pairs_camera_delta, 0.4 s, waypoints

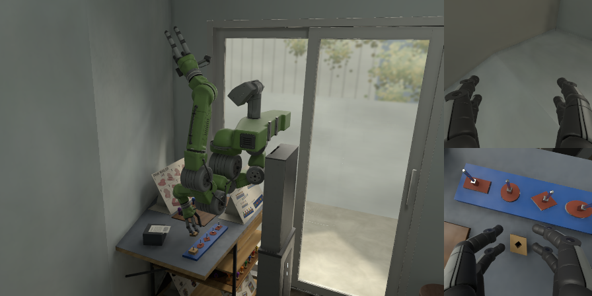R -154 482 2085, 37 91 19, -18 27 -94, 48, tips 18 -32 147, 18 32 147, -18 32 147, -18 -32 147. L -178 -399 1344, -46 -82 34, 7 35 93, 126, tips 18 74 147, 18 -74 147, -18 -74 147, -18 74 147. Base. Camera 1099, 2 -96 -28

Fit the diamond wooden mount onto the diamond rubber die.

R: position x=-1 y=+19 z=+5 rotation rx=+0.1 ry=-0.2 rz=+0.1 grip=+1 thumb thumb_x=+0 thumb_y=+1 thumb_z=-1 index index_x=+0 index_y=+0 index_z=+0 middle middle_x=+0 middle_y=-1 middle_z=+0 ring ring_x=+0 ring_y=+0 ring_z=+0 | L: position x=+0 y=+0 z=+0 index index_x=+0 index_y=+0 index_z=+0 middle middle_x=+0 middle_y=+0 middle_z=+0 ring ring_x=+0 ring_y=+0 ring_z=+0 | base forward=+0 left=+0 turn_left=+0.0
